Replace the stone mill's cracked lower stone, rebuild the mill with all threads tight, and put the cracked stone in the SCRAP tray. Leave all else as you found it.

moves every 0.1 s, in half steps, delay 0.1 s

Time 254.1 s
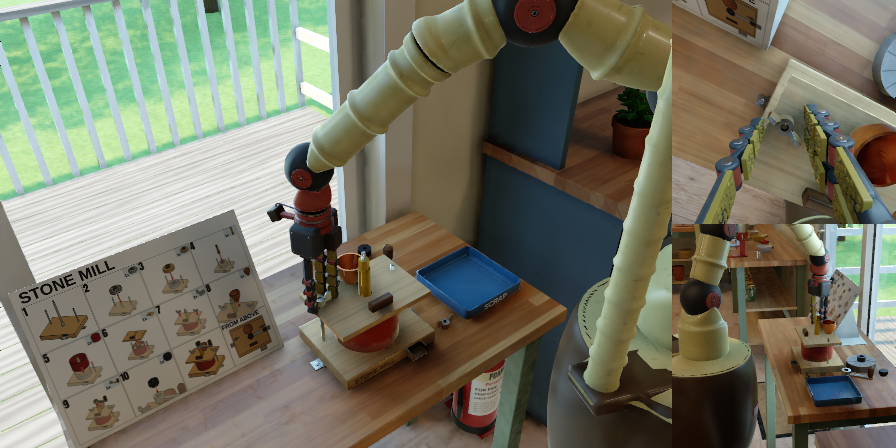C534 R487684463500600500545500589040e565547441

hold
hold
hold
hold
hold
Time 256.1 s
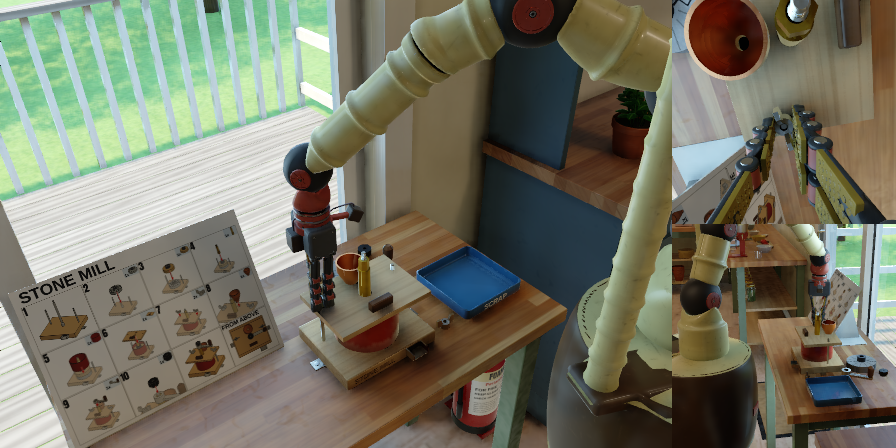C534 R486684463500600500534500406018e565547441

R506496498498616501500
R506496498498616501500
R507496495498614501500
R507496495498614501500
R507496495498616501500
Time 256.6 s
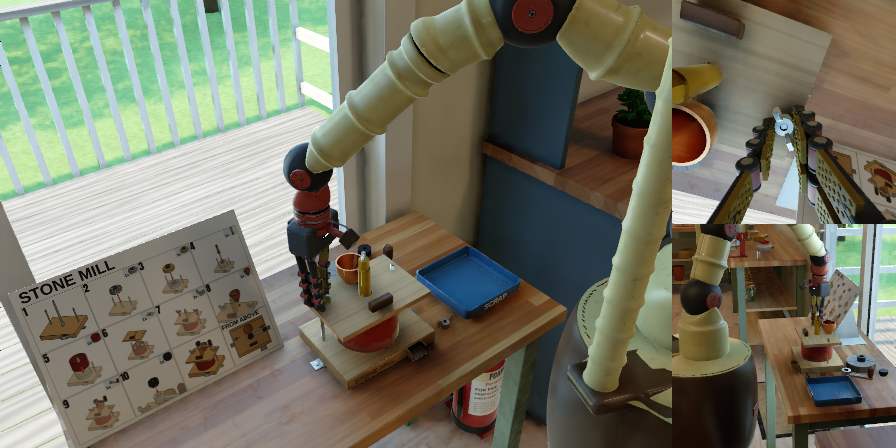C534 R487684464500600501435501424018e565547441

R505496496498616501500
R504496494498614501500
R504496494499614503500
R504496494499616503500
R504496494499616503500
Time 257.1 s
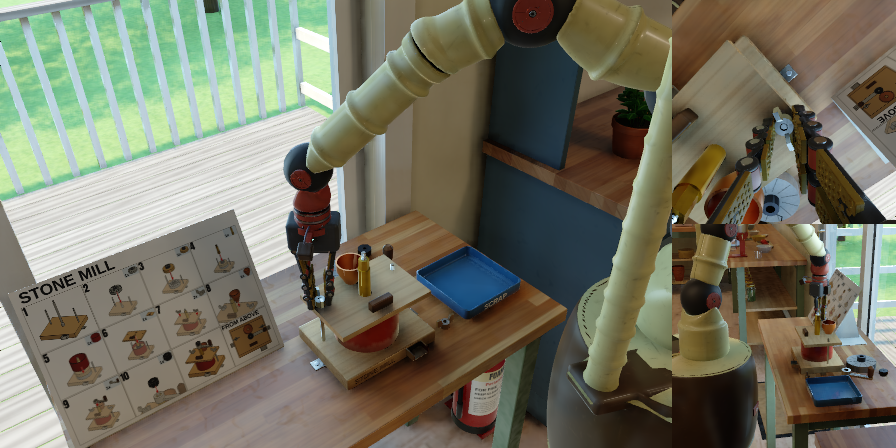C534 R487684464500600501402500519018e565547441

R502496495499614503500
R502496495499614503500
R502496495499614503500
R500496496499616503500
R500496496499608503536
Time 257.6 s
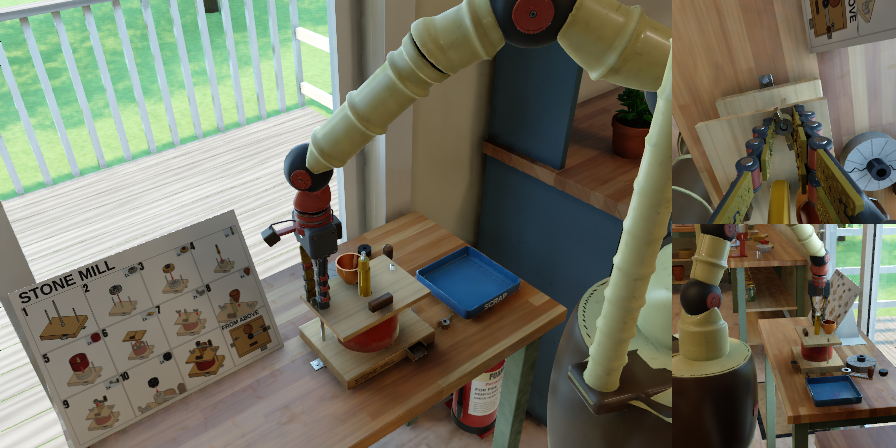C534 R487684464501600500468500595018e565547441

R500496496499568503500
hold
R500496496499504503500
hold
hold
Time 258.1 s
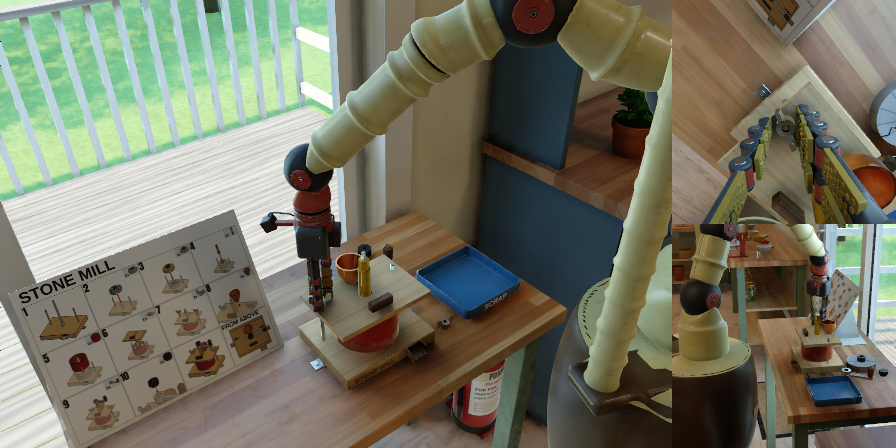C534 R487684463500600500508500600027e565547441

hold
hold
R502496499
hold
R502496499502492499500
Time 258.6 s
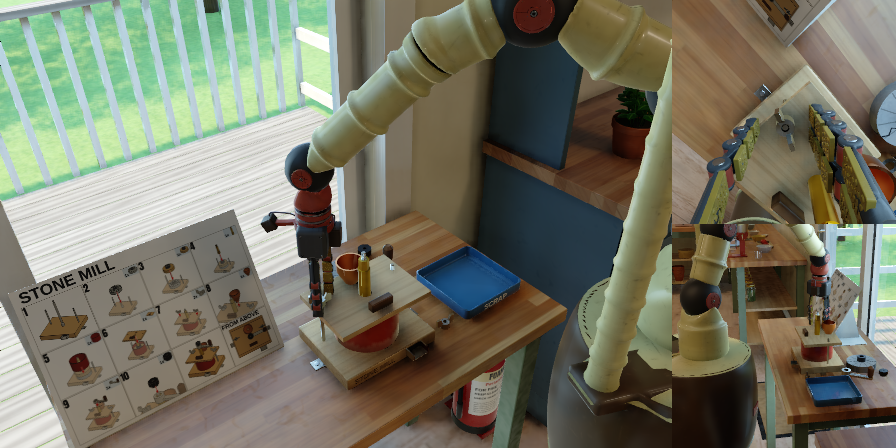C534 R487684463500600500508500600054e565547441

R504496499502452499500
R504496499501408502500
R504496499501388502500
R502496499500384500500
R501496497502382499500
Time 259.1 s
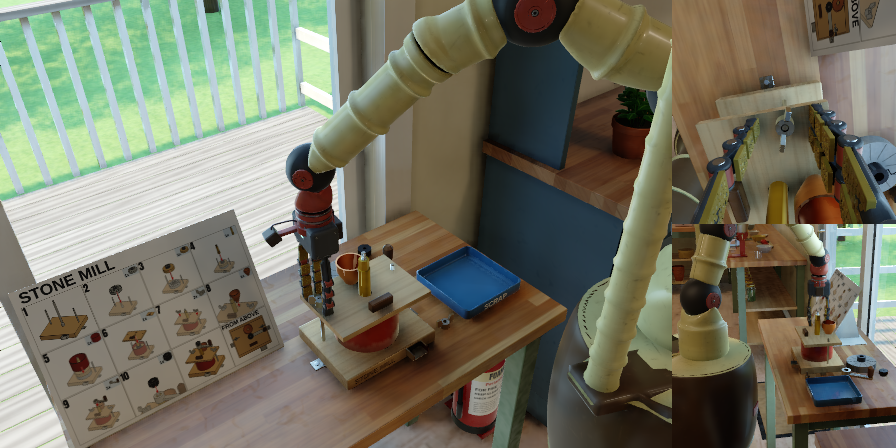C534 R487684463500600500446500584054e565547441

R502496499502382499500
R504496499500384500500
R504496499500384500500
R504496499500384500500
R502496499502384499500
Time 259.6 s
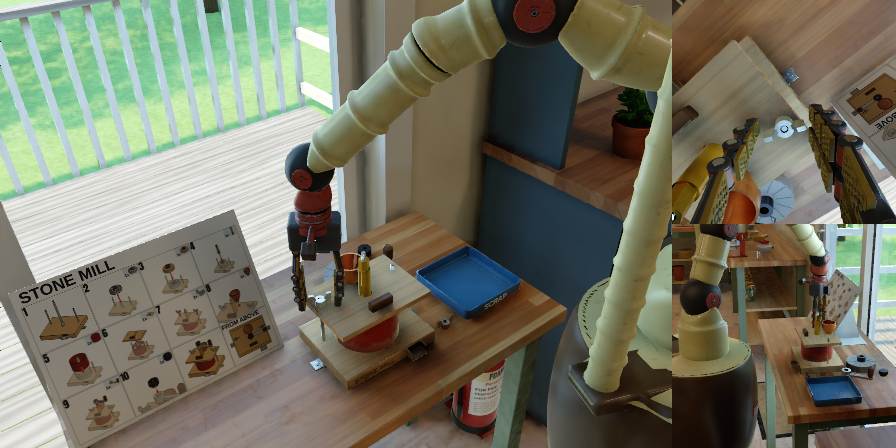C534 R487684463500600500400500492054e565547441

R502496499502384499500
R501498497500382500500
R503498497500382500500
R504496499501384502500
R504496499501384502500
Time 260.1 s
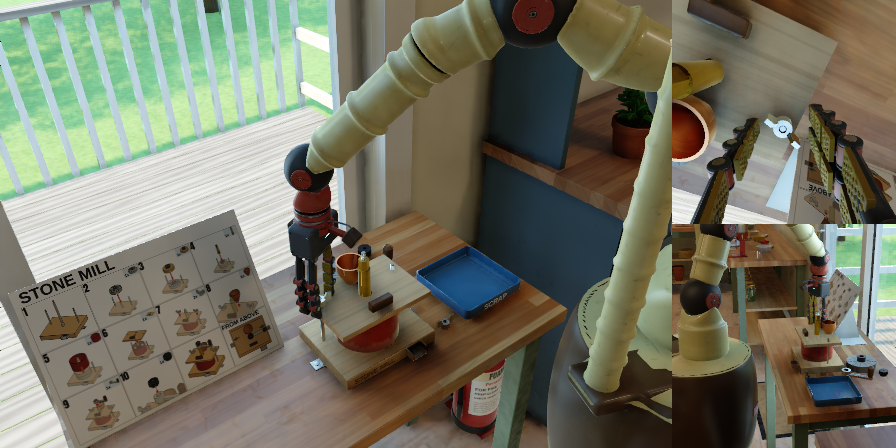C534 R487684463500600500450500413054e565547441

R502496499502392499460
R502496499502430499460
R502496499500474500460
hold
R504496499500500500460
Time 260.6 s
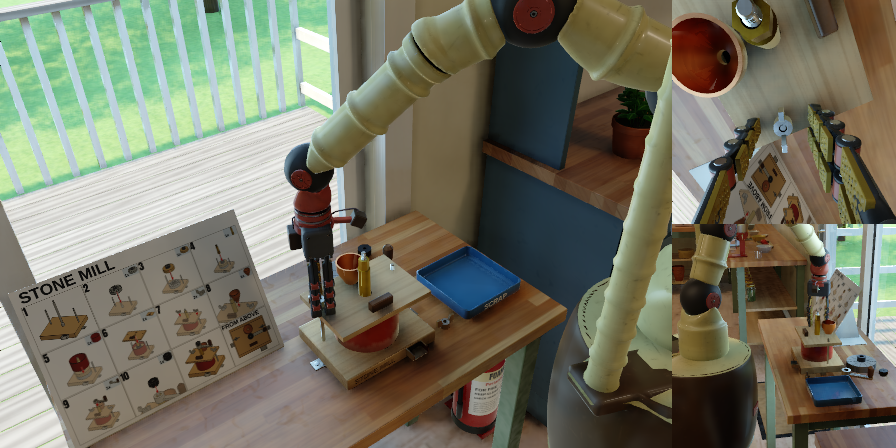C534 R487684463500600500521500402049e565547441

R501496497500500500464
R501496497
hold
hold
hold
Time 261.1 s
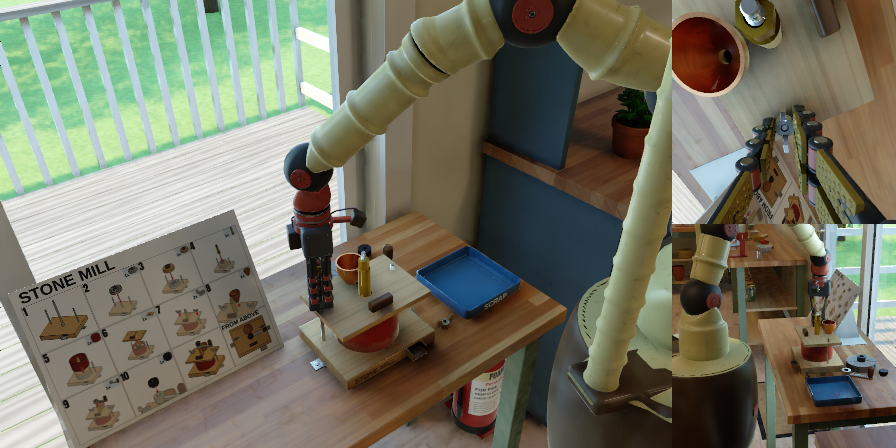C534 R487684464500600500521500402018e565547441

hold
hold
hold
hold
R505496496500546500500
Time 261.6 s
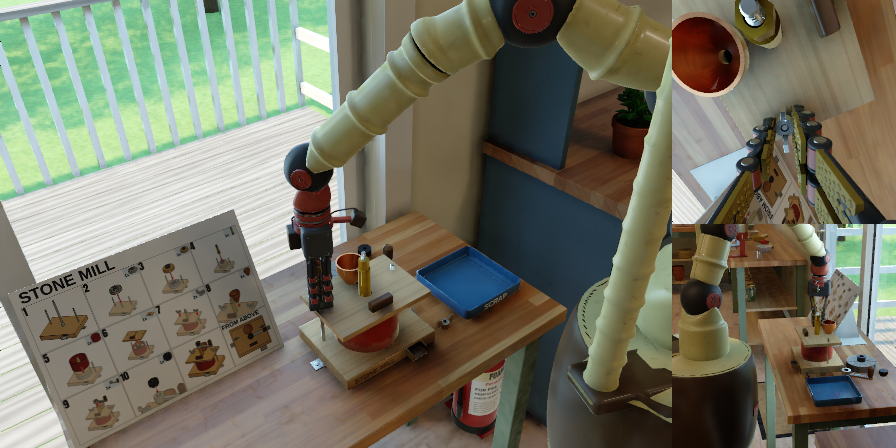C534 R487684464500600500521500402017e565547441

R505496496500592500500
R505496496498612501500
R504496494498614501500
R504496494498616501500
R502496495498616501500
